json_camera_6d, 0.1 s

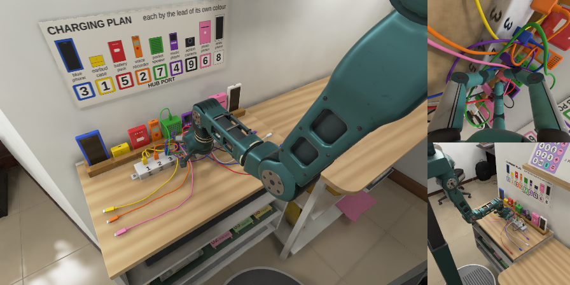R -95 -3 811, -44 4 89, -34 -93 -13, 20, tips 0 -16 149, 16 9 151, -17 10 151. Base. Camera 592, 1 -74 -67
{"arm": {"position": [-0.095, -0.003, 0.811], "rotation": [-0.827, 0.364, -0.428, -0.343, -0.931, -0.129], "gripper": 0.020, "thumb": [0.000, -0.016, 0.149], "index": [0.016, 0.009, 0.151], "middle": [-0.017, 0.010, 0.151]}, "base": [0.000, 0.000, 0.000]}

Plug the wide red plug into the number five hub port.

{"arm": {"position": [-0.095, -0.001, 0.813], "rotation": [-0.827, 0.366, -0.426, -0.331, -0.931, -0.157], "gripper": 0.011, "thumb": [0.000, -0.012, 0.150], "index": [0.010, 0.006, 0.149], "middle": [-0.010, 0.006, 0.148]}, "base": [0.000, 0.000, 0.000]}
